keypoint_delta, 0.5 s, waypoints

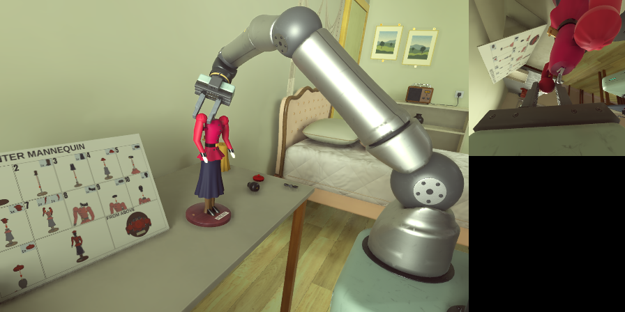R -80 150 867, -29 74 -61, 96 26 -13, 33. Base. Camera 487, 2 29 96, 100 -7 0

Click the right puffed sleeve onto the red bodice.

R500512500506502499494498501 B500500500
